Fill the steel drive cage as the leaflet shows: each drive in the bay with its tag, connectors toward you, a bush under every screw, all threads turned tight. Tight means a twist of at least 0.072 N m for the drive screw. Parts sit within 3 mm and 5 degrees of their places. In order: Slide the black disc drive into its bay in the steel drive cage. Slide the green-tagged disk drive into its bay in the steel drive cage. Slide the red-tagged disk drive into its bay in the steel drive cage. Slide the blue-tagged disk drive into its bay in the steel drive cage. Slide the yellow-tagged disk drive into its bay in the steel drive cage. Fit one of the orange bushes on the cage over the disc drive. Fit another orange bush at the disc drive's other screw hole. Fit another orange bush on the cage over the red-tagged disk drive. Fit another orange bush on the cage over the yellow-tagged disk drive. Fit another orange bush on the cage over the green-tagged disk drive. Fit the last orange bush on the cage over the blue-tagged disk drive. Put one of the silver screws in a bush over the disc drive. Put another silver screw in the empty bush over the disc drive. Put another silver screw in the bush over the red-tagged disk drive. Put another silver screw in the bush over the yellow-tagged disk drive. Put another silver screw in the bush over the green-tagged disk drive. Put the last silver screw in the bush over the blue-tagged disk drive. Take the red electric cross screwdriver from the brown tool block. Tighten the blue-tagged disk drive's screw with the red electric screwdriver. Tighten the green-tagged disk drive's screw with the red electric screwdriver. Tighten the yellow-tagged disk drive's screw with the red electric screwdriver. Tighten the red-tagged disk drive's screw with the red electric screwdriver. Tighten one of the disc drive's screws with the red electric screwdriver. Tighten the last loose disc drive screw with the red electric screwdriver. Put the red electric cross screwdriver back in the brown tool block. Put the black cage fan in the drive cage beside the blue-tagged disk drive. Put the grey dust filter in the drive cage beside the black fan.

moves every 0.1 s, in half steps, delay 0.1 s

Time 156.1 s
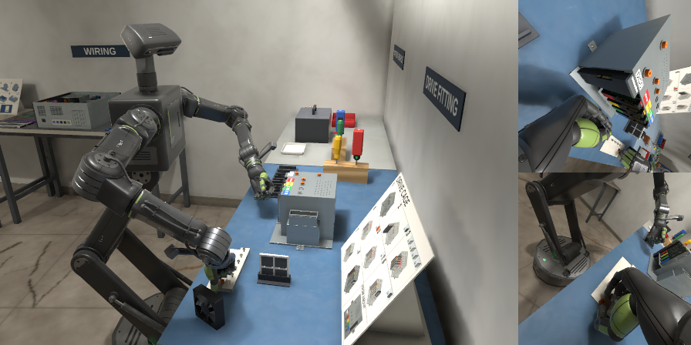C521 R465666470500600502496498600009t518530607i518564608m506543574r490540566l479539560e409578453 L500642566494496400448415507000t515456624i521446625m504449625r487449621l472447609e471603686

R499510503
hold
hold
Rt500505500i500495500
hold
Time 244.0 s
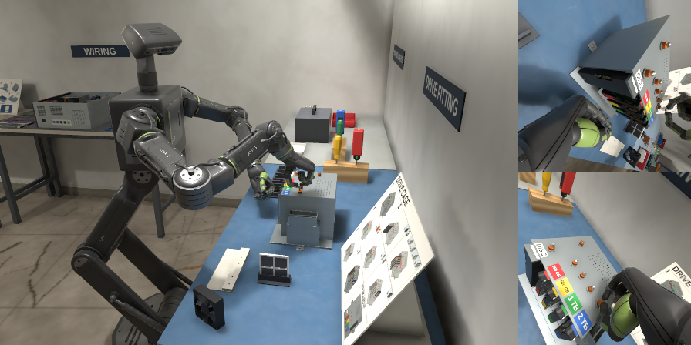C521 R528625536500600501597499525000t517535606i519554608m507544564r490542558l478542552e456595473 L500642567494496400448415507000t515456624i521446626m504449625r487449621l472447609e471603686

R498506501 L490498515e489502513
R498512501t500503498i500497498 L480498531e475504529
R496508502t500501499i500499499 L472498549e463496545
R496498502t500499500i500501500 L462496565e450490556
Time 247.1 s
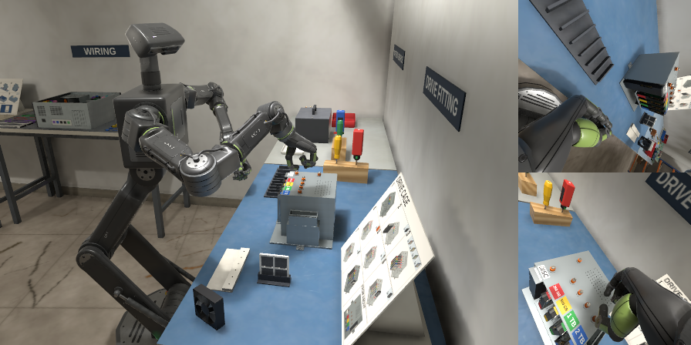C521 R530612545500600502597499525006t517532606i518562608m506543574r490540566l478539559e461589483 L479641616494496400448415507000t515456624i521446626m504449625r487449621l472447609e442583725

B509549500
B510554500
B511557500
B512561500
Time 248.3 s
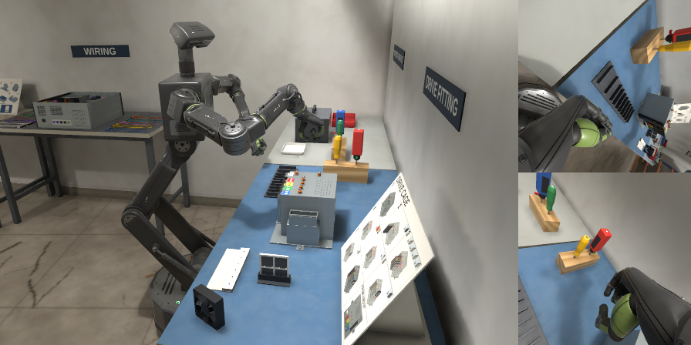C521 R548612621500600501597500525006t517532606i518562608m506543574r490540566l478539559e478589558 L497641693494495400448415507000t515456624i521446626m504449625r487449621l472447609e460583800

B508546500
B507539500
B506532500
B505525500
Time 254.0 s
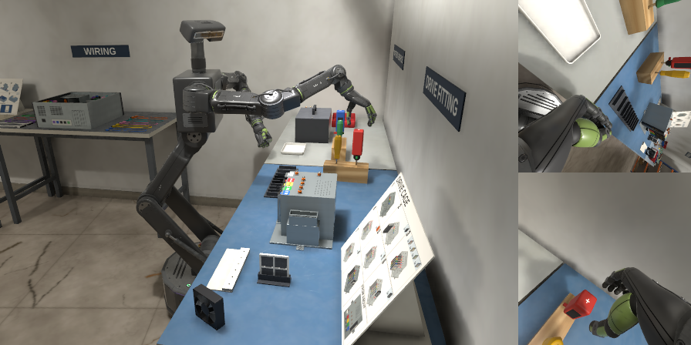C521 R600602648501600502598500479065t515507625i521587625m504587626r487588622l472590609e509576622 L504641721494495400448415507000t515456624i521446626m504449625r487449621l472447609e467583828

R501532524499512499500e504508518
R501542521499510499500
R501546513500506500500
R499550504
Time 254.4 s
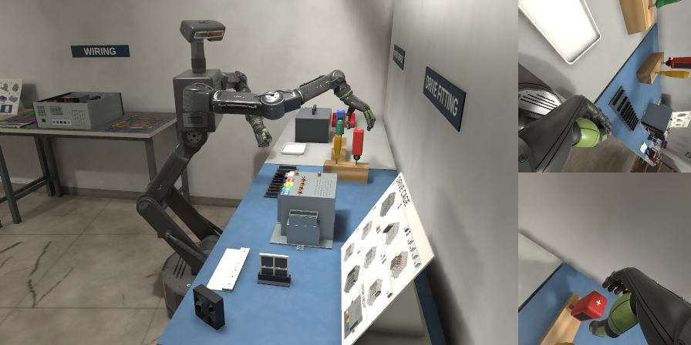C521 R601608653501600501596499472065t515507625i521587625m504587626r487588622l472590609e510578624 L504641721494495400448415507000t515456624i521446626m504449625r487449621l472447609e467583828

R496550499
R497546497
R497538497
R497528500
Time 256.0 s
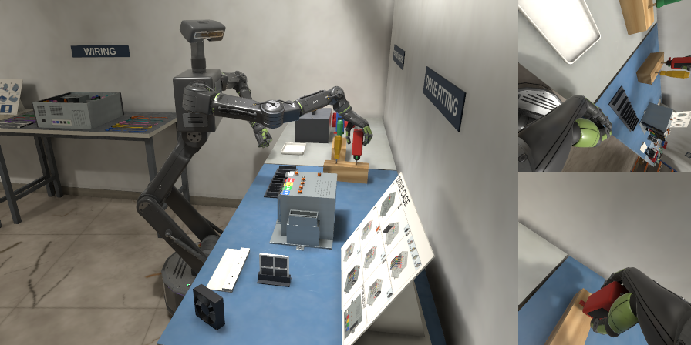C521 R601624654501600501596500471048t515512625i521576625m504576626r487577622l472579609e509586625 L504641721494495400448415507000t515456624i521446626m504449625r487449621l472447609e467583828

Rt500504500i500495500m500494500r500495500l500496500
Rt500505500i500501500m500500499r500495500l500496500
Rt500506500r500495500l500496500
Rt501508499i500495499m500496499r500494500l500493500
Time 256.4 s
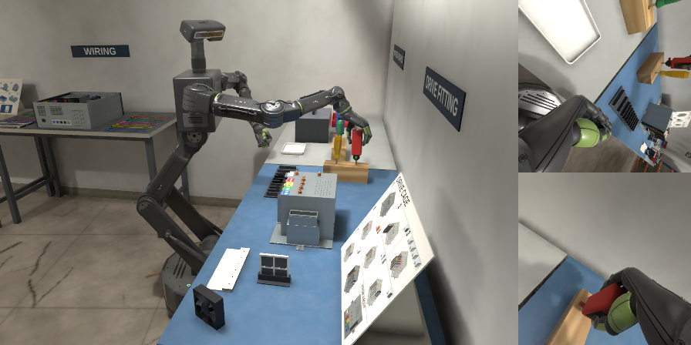C521 R601624654501600501596500471040t515517625i521572626m504572626r487571622l472574609e509586625 L504641721494495400448415507000t515456624i521446626m504449625r487449621l472447609e467583828

Rt502523494i500485497m500490498
Rt502530491i500481496m500489498r501495498
Rt502530491i499483496r501494498
Rt502531490i499482495m500489497l500498500
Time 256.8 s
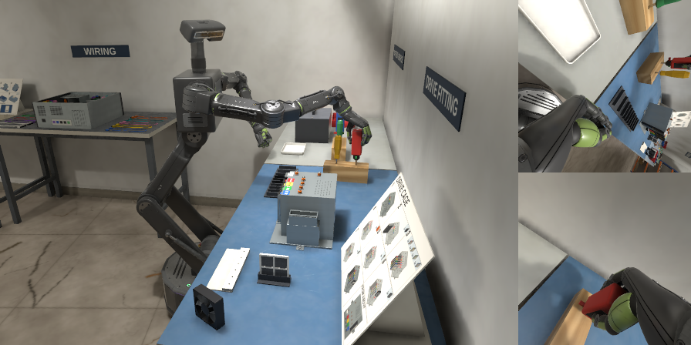C521 R601624653501600501596500471036t516519624i521571625m504571625r487567622l472567609e509586625 L504641721494495400448415507000t515456624i521446626m504449625r487449621l472447609e467583828

Rt502532490r500496499
Ri500481495
Rt501533490
Rt501534489m501488497r501496499
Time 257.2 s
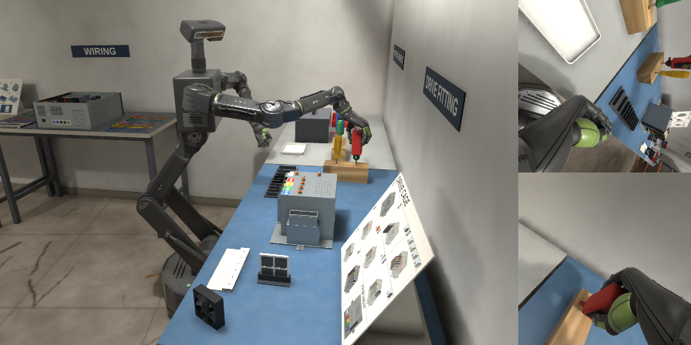C521 R601624654501600501596500471036t516520625i521571626m504571626r487567622l472565609e509586625 L504641721494495400448415507000t515456624i521446626m504449625r487449621l472447609e467583828

R497494497t501535488i499480494m501488496
R497480497t501536488
R497462497t501538486i499478493m500487495r500495499
R497444500t502542484i499476493m500486495r500494498
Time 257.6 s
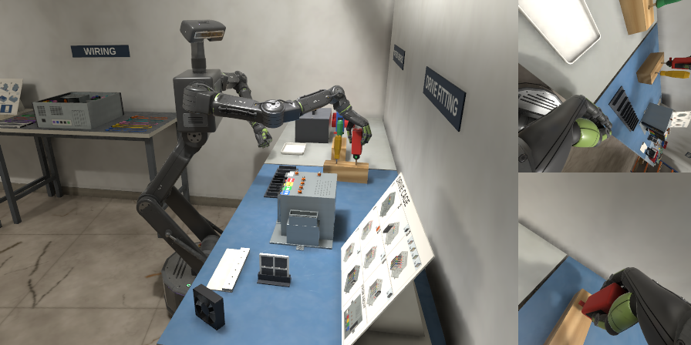C521 R601622653500600501596500471035t516520625i521571626m504571626r488567622l472565609e509586625 L504641721494495400448415507000t515456624i521446626m504449625r487449621l472447609e467583828

R496434499
R496430499
R497432497500502500500i499476492
R493436490e501464501
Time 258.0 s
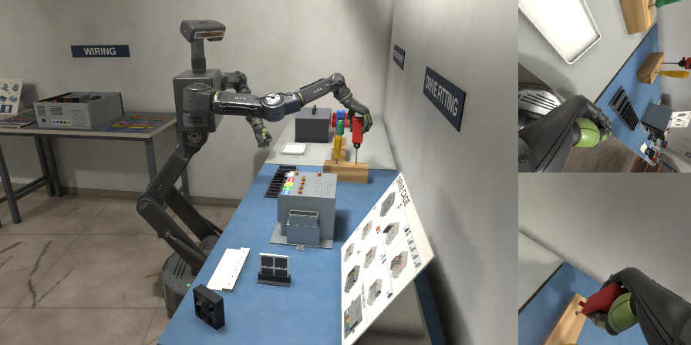C521 R601609653501600501596500471035t516520625i521571626m504570626r487567622l472565609e510580625 L504641721494495400448415507000t515456624i521446626m504449625r487449621l472447609e467583828

R485442479500502500500e499470484
R470454453500504500500e489484458
R456466431500508500500e479496433
R448470416500510500500
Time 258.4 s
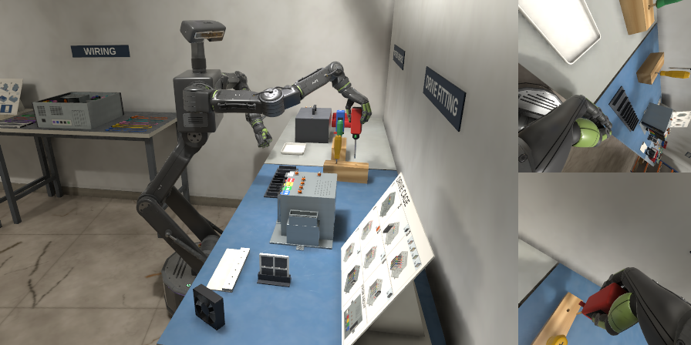C521 R595597644501600501595499467035t516520625i522571626m504570626r487567621l472565609e508574616 L504641721494495400448415507000t515456624i521446626m504449625r487449621l472447609e467583828

R445472414501510501500
R445472414501508501500
R445472414500508500500
R445472414500510500500
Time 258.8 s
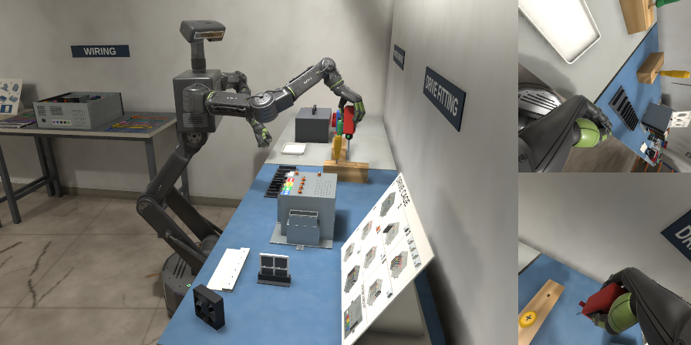C521 R583592625501600501592499461035t516520625i522571626m504570626r487567621l472565609e499575600 L504641720494496400448415507000t515456624i521446626m504449625r487449621l472447609e467583828

R445472414501510501500
R444472415501510501500e452490443
R442470414500510500500
R444470412499510501500t501542483m501485494r501495499
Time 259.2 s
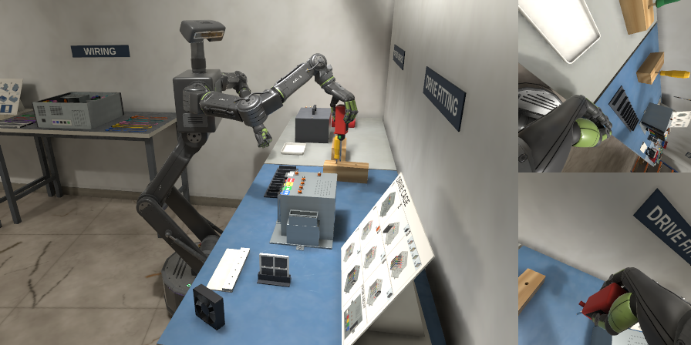C521 R571586606501600501589499454035t516520625i522570626m504570626r487567621l472565609e488574587 L504641720494496400448415507000t515456624i521446626m504449625r487449621l472447609e467583828

R445472414499510501500
R445470414500510500500
R444472415500510500500
R444474415500508500500
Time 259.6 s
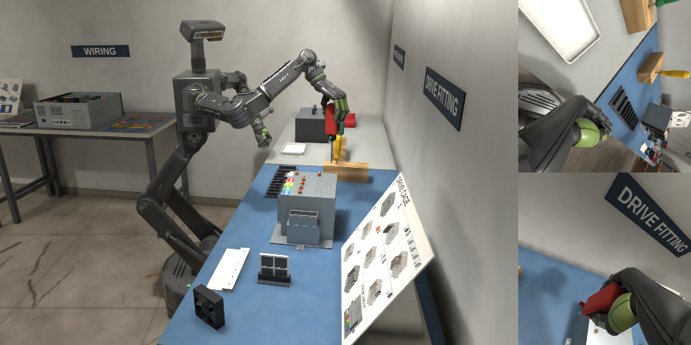C521 R561582590501600501585500448035t515520624i522570626m504570626r487567622l472565609e480573580 L504641720494496400448415507000t515456624i521446626m504449625r487449621l472447609e467583828

R442478414500510500500
R442484414501510501500
R444490412499510501500
R444494412499510501500
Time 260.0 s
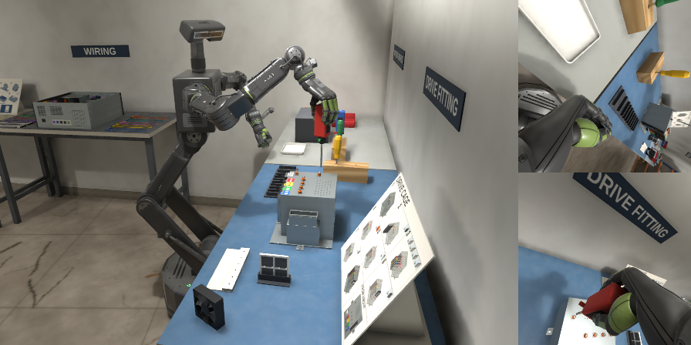C521 R548579570501600501582500442035t515520624i522570626m504570626r487567622l472565609e467573573 L504641720494496400448415507000t515456624i521446626m504449625r487449621l472447609e467583828

R442496414500510500500e443494480
R442496414500510500500e442494481
R441496415500510500500
R446496421500510500500
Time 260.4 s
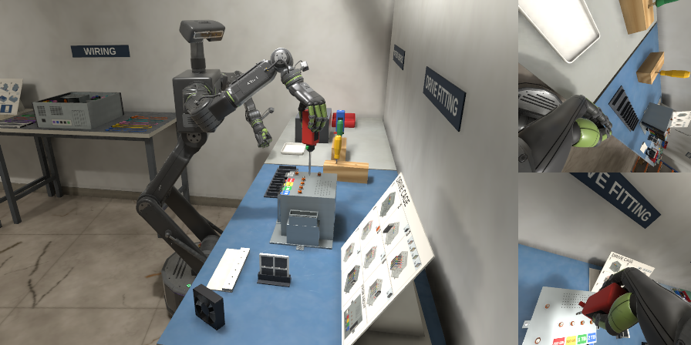C521 R536579551501600501577500436035t515520624i522570626m504570626r487567622l472565609e455572568 L504641720494496400448415507000t515456624i521446626m504449625r487449621l472447609e467583828

R454498433497508500500
R469504457497504500500
R480510477500504500500t503541484r501494498
R492508491500502500500
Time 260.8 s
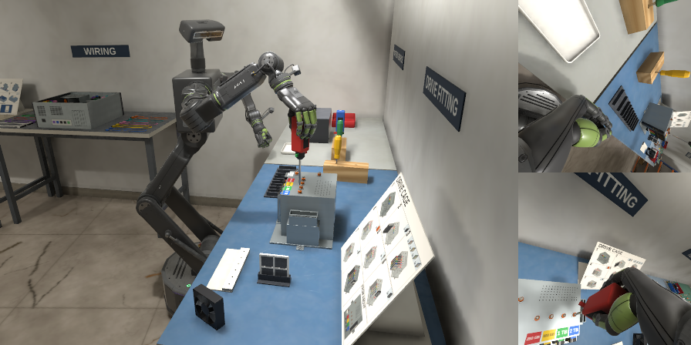C521 R528580538501600501574500432035t515520624i522570626m504570626r487567622l472565609e447572566 L504641720494496400448415507000t515456624i521446626m504449625r487449621l472447609e467583828

R497500500
hold
hold
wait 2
R497494506
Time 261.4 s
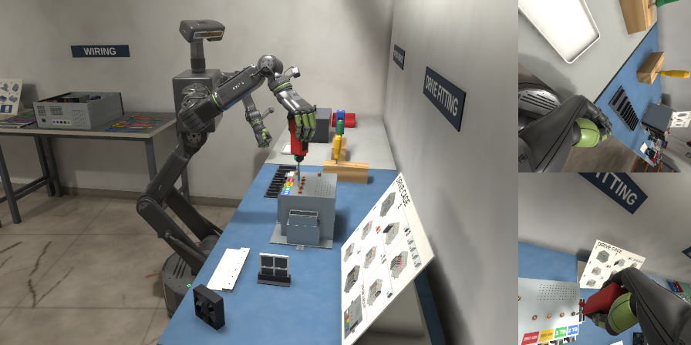C521 R527581537501600501573500432035t515520624i522570626m504570626r488567622l472565609e446572566 L504641720494496400448415507000t515456624i521446626m504449625r487449621l472447609e467583828

hold
hold
R497494503
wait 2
R503500506
R507506507
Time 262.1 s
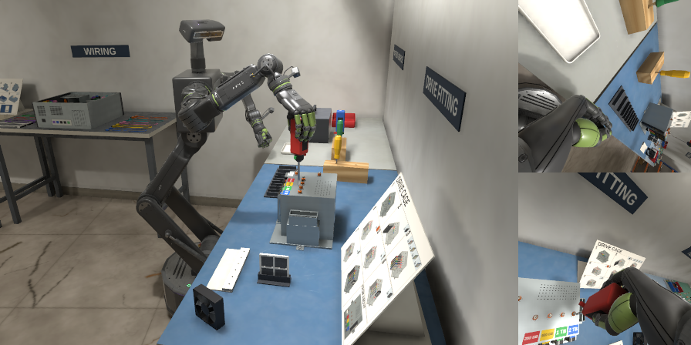C521 R527581537501600501573500432035t515520624i522570626m504570626r488567622l472565609e445572566 L504641720494496400448415507000t515456624i521446626m504449625r487449621l472447609e467583828

R504512507
R500512503
R496512501
R497516503
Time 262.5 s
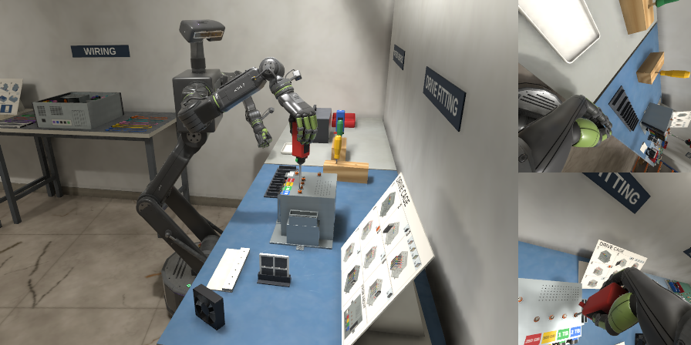C521 R529584538501600501573500432035t515520624i522570626m504570625r488567622l472565609e445573566 L504641720494496400448415507000t515456624i521446626m504449625r487449621l472447609e467583828

R499516501
hold
hold
hold
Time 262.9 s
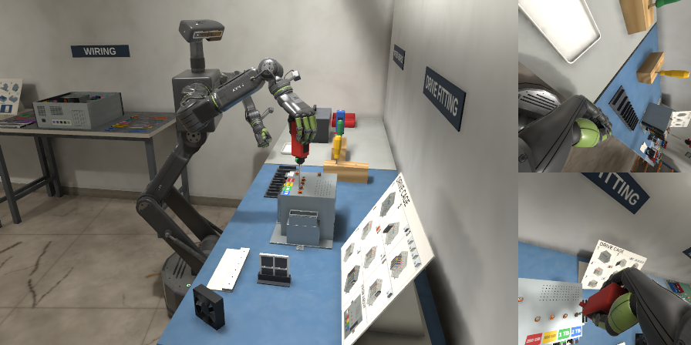C521 R529584538502600500573499432035t515519624i522570625m504570625r488567621l472565609e444573566 L504641721494495400448415507000t515456624i521446626m504449625r487449621l472447609e467583828

hold
hold
hold
hold
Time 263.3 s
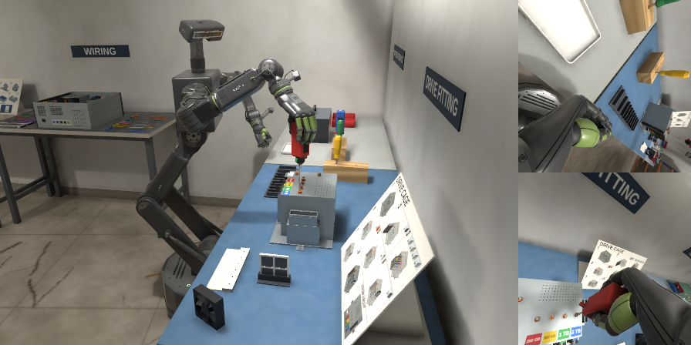C521 R529584538502600500573499432035t515519624i522570625m504570625r488567621l472565609e444573566 L504641721494495400448415507000t515456624i521446626m504449625r487449621l472447609e467583828

hold
hold
hold
hold
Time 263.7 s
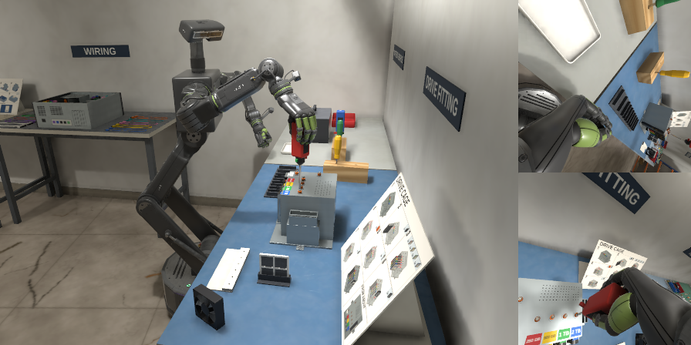C521 R529584538502600500573499432035t515519624i522570625m504570625r488567621l472565609e444573566 L504641720494495400448415507000t515456624i521446626m504449625r487449621l472447609e467583828

hold
hold
hold
hold
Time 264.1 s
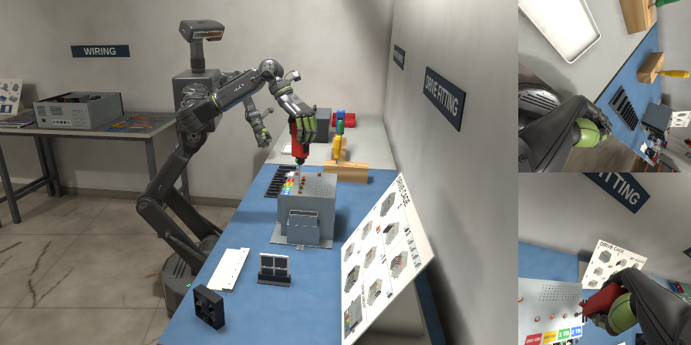C521 R529584538502600500573499432035t515519624i522570625m504570625r488567621l472565609e444573566 L504641720494495400448415507000t515456624i521446626m504449625r487449621l472447609e467583828

hold
Rt504542484i498477492r500496499
hold
hold
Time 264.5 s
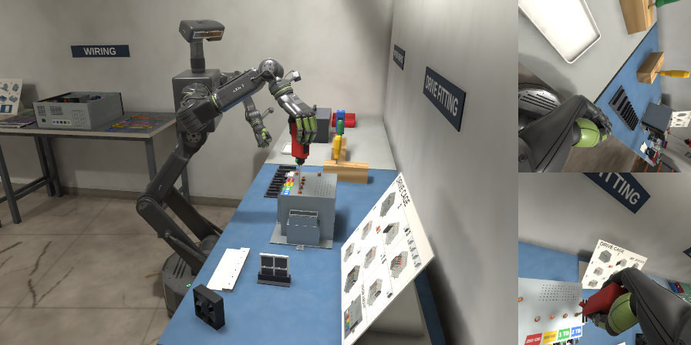C521 R529584538502600500573499432035t515519624i521570625m504570625r488567621l472565609e444573566 L504641720494495400448415507000t515456624i521446626m504449625r487449621l472447609e467583828

hold
hold
hold
hold
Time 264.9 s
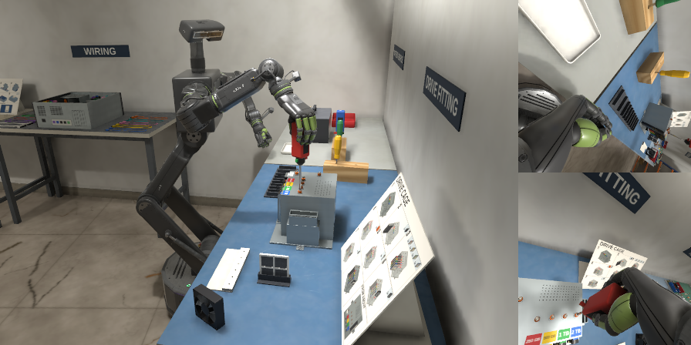C521 R529584538502600500573499432035t515519624i520570625m504570625r487566621l472565609e444573566 L504641720494495400448415507000t515456624i521446626m504449625r487449621l472447609e467583828

hold
hold
hold
hold
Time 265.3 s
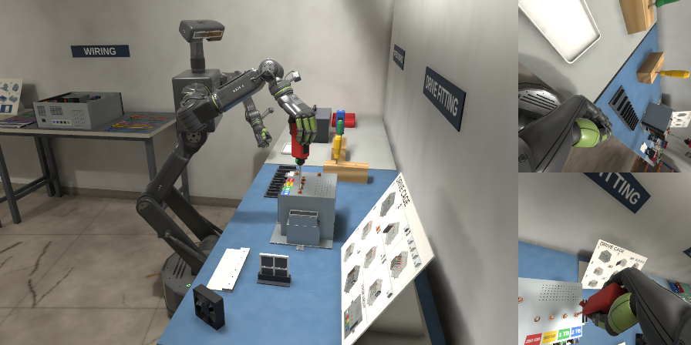C521 R529585538502600500573499432035t515519624i520570625m504570625r487566621l472565609e444573566 L504641720494496400448415507000t515456624i521446626m504449625r487449621l472447609e467583828

hold
hold
hold
hold
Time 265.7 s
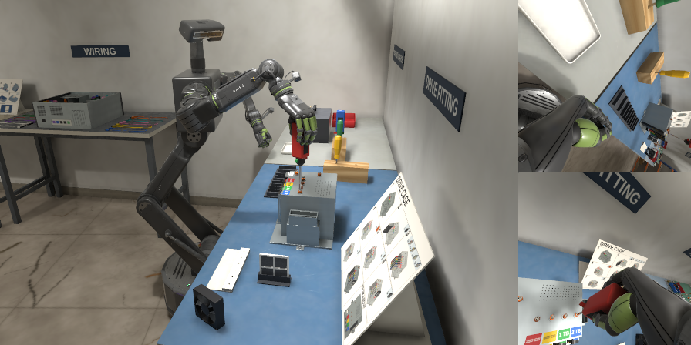C521 R529585538502600500574499432035t515519624i520570625m504570625r487567621l472565609e444573566 L504641720494495400448415507000t515456624i521446626m504449625r487449621l472447609e467583828

hold
hold
hold
hold
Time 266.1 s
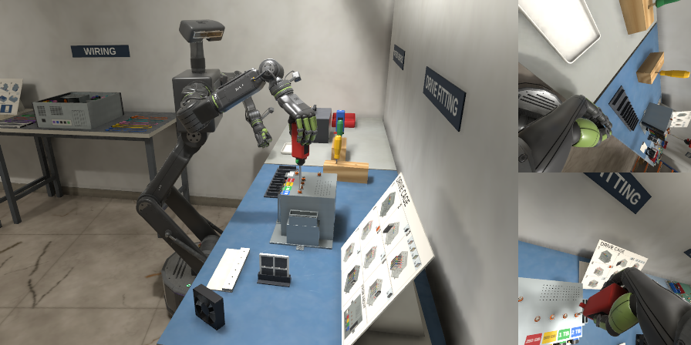C521 R529585538501600500574499433035t512520624i520569625m504571625r487568622l472565609e444573566 L504641720494495400448415507000t515456624i521446626m504449625r487449621l472447609e467583828

Rt509541485m500484494
Rt515542485i499480494
Rt522542485i499482494m499482493
Rt525543485r501492498
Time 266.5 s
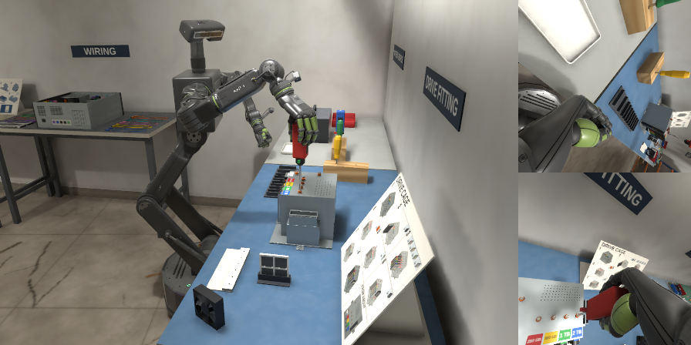C521 R529585539502600500575499434034t500520622i521566624m506572625r487569622l472565609e444573566 L504641721494495400448415507000t515456624i521446626m504449625r487449621l472447609e467583828

Rt527543484
hold
Rt527543484
R494504497501496501500
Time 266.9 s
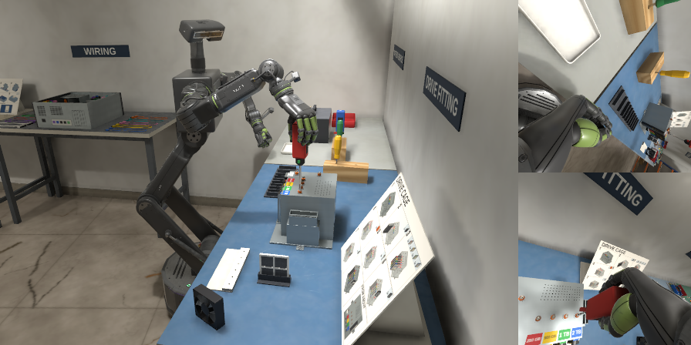C521 R529585539502600500575499434034t502520623i522566625m506572625r487568622l472565609e444573566 L504641720494495400448415507000t515456624i521446626m504449625r487449621l472447609e467583828

R494498497500482500500
R494496497500474500500
R493494499500470500500
R494492500499468499500t521544483i497480493r501496499
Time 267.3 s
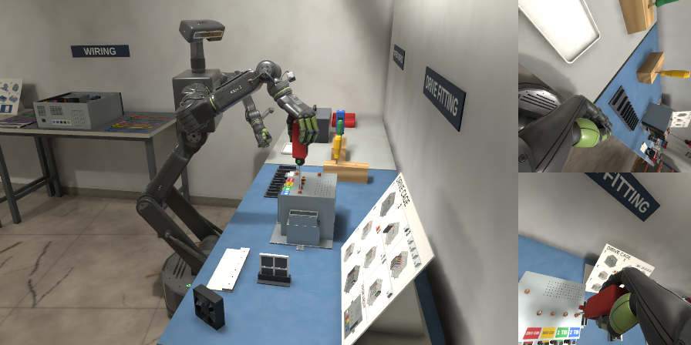C521 R528585538501600501584499446035t509519624i522568625m506572625r487566621l472565609e443573566 L504641720494496400448415507000t515456624i521446626m504449625r487449621l472447609e467583828

R496492501499468499500i497478492
R496490504499468499500
R496490504499468499500
R496488504499470499500t510542483i500475492m499483494r500499500
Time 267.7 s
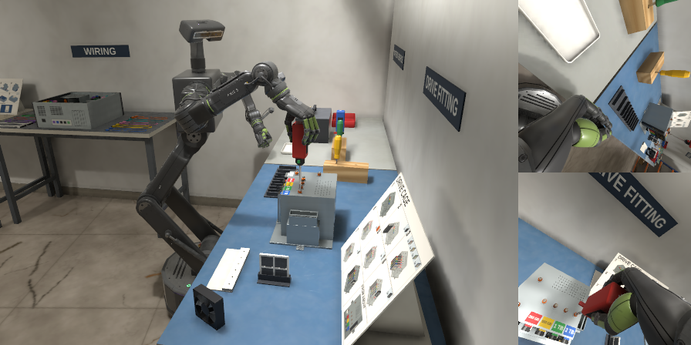C521 R528584538501600501596499471035t519520625i520571625m505571625r487562621l472565609e442572566 L504641720494496400448415507000t515456624i521446626m504449625r487449621l472447609e467583828

R496488504499474499500
R497488506497478497500t504540484i500473491r500503501
R496486504499482499500t502540484m501485494r500506502
R496486504499488499500
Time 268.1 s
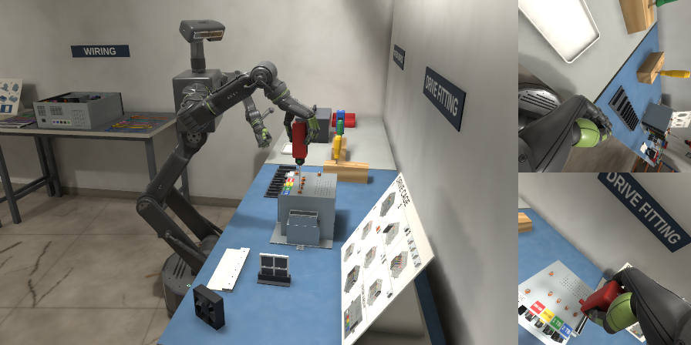C521 R528584538502600501600498493034t525521624i520572626m503569625r487560621l472565609e444572566 L504641720494496400448415507000t515456624i521446626m504449625r487449621l472447609e467583828

Rt499540484r501499500
Rt498540484i501474491r501494498
hold
Rt496540484r500497499
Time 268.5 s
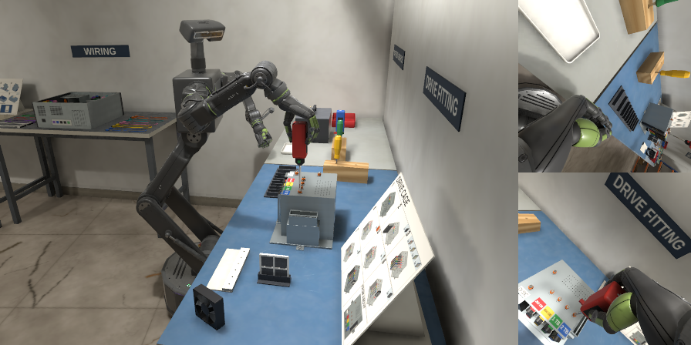C521 R527583538503600500600497498033t524521624i518571625m503568625r488563622l472565609e445572566 L504641720494496400448415507000t515456624i521446626m504449625r487449621l472447609e467583828

hold
Rt495540484r500498499
R499502499t494540484
R497502500
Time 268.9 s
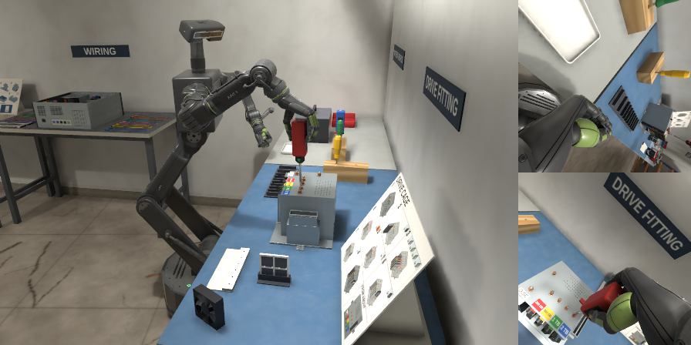C521 R527583538502600500600498498034t523521625i518571625m503568625r487563622l472565609e445572566 L504641720494496400448415507000t515456624i521446626m504449625r487449621l472447609e467583828

Rt494540485r501496499
hold
Rt495540484i502475492r501495498
hold
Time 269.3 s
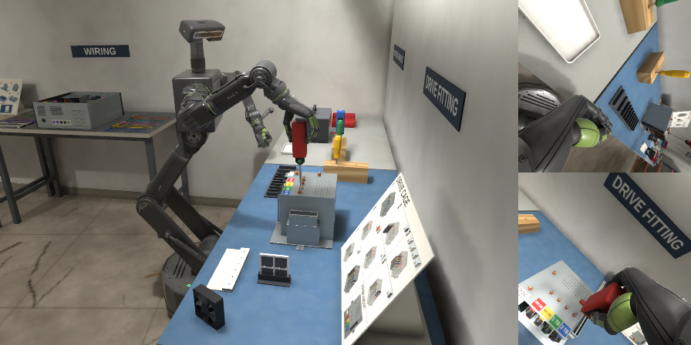C521 R527584538502600500600498498034t519520625i518571625m503569625r487564622l472565609e445572566 L504641720494496400448415507000t515456624i521446626m504449625r487449621l472447609e467583828

R499494501501504501500t495541484
R500490503501508501500
R500484503500514500500i500478492r501494498
R499480504499518499500
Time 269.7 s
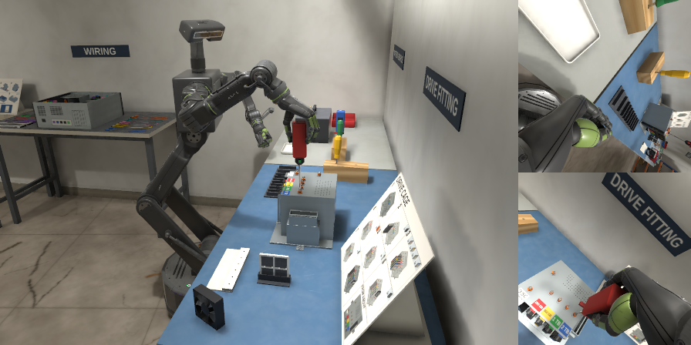C521 R527583538501600501600499494035t514518624i521569625m503569625r487566622l472565609e446572566 L504641720494496400448415507000t515456624i521446626m504449625r487449621l472447609e467583828

R499482507500520500500
R500488508500522500500
R503494511500528500500t503543484i499479493m501486494r501494498
R503496514501532501500
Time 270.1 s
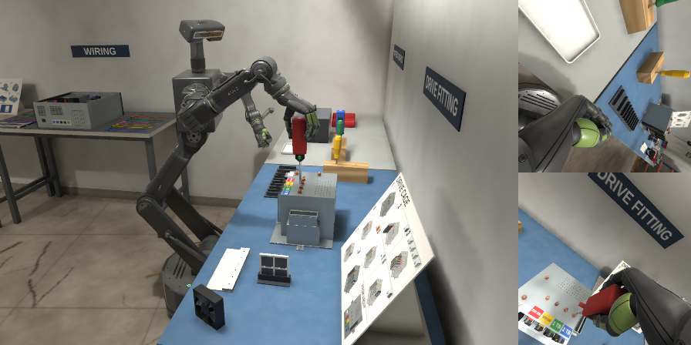C521 R528581538502600501598498480035t513518624i521568625m504569625r487566622l472565609e445572566 L504641720494496400448415507000t515456624i521446626m504449625r487449621l472447609e467583828

R503494517503532500500
R503494517503532500500
R503496517501532501500
R503496517501532501500
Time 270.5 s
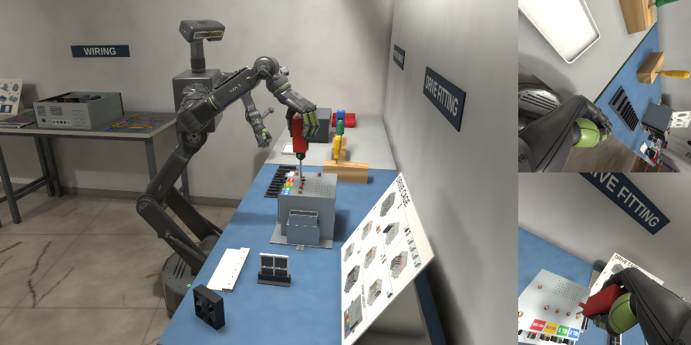C521 R529581541502600502590500456035t513518624i521569625m504569625r488567622l472565609e444572566 L504641720494496400448415507000t515456624i521446626m504449625r487449621l472447609e467583828

R503496514501530501500
R501494513501526501500
R501494513501520501500t504542484
R501494510500514500500
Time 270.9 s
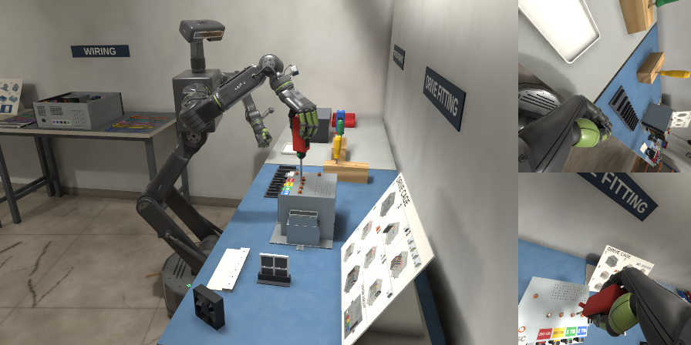C521 R530581544501600504577501436035t513518624i521569625m504569625r488567622l472565609e447573566 L504641720494496400448415507000t515456624i521446626m504449625r487449621l472447609e467583828

R500494506500508500500
Rt504543484r500494498
hold
hold
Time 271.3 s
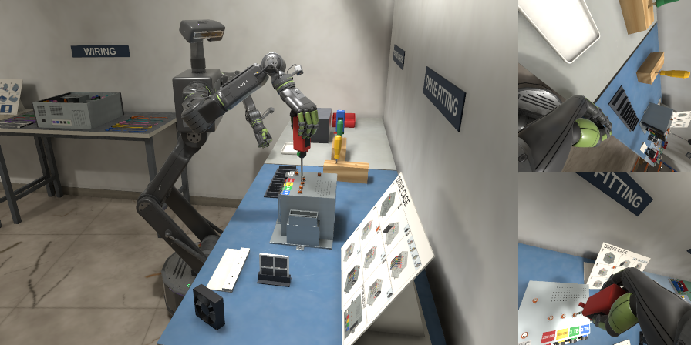C521 R530581545501600504573502432035t514518624i521569625m504569625r488567622l472565609e448573567 L504641720494496400448415507000t515456624i521446626m504449625r487449621l472447609e467583828

hold
hold
R496492504
R497490506
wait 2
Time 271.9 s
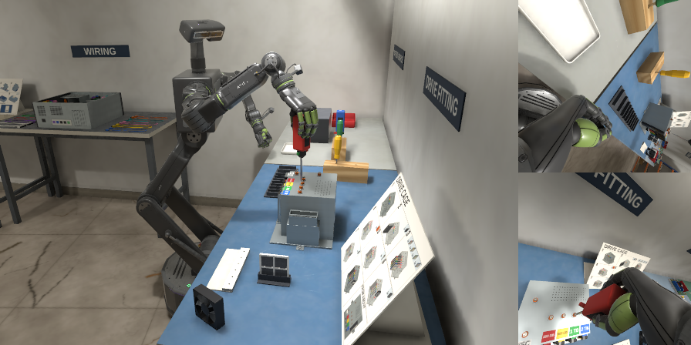C521 R530581545501600504573502432035t514518624i521569625m504569625r487566621l472565609e448573567 L504641720494496400448415507000t515456624i521446626m504449625r487449621l472447609e467583828

Rt505543484
R497496503
R497500503
R496506504
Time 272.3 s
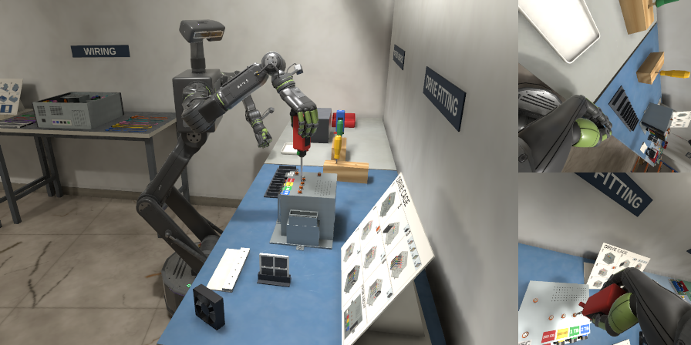C521 R530581545501600504573502432035t515518625i521569625m504569625r487566621l472565609e448573567 L504641720494496400448415507000t515456624i521446626m504449625r487449621l472447609e467583828

R496512504
R496514501
R497512503
R497512503
